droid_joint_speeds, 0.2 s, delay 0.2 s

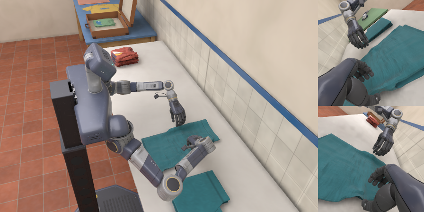R joints 54 68 -86 82 109 -65 -63, 492 -142 74, 2 18 -98, 15 97 18, 43, tips 15 18 124, 21 76 125, 4 76 125, -13 77 121, -28 79 109. L joints 44 60 -73 77 98 -74 -63, 504 104 71, 0 -18 -98, -6 98 -18, 44, tips 15 -17 124, 21 -77 125, 4 -77 125, -13 -77 122, -28 -79 109. Torso joints 541. Base. Camera -73 -1078 1226, 29 73 -62, 94 -35 1

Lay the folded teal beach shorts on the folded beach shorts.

[0.14, 0.14, -0.11, 0.34, -0.31, 0.28, 0.79, 0.46, -0.001, -0.009, 0.000, 0.000, 0.013, 0.000, 0.000, 0.011, 0.000, 0.000, 0.010, 0.000, 0.000, 0.011, 0.000, 0.13, 0.07, -0.10, 0.36, -0.31, 0.20, 0.76, 0.45, 0.000, 0.005, 0.000, 0.000, -0.011, 0.000, 0.000, -0.006, 0.000, 0.000, -0.008, 0.000, 0.000, -0.007, 0.000, -0.001, 0.000, 0.000, 0.00]
